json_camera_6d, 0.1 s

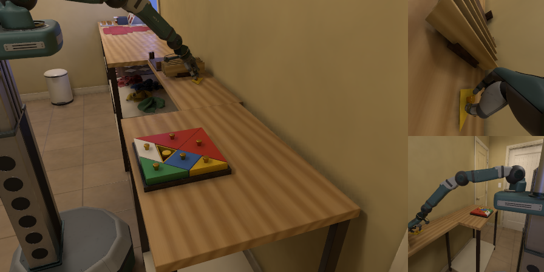R -42 -317 1622, 39 87 30, 27 -42 87, 16, tips 15 25 124, 15 69 125, 6 44 74. Base. Camera 532, -1 -88 -48
{"arm": {"position": [-0.042, -0.317, 1.622], "rotation": [-0.878, 0.261, 0.402, 0.272, -0.420, 0.866], "gripper": 0.016, "thumb": [0.015, 0.025, 0.124], "index": [0.015, 0.069, 0.125], "middle": [0.006, 0.044, 0.074]}, "base": [0.000, 0.000, 0.000]}

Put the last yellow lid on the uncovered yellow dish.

{"arm": {"position": [-0.042, -0.317, 1.622], "rotation": [-0.877, 0.261, 0.402, 0.273, -0.419, 0.866], "gripper": 0.012, "thumb": [0.015, 0.029, 0.124], "index": [0.015, 0.065, 0.125], "middle": [0.006, 0.044, 0.074]}, "base": [0.000, 0.000, -0.001]}
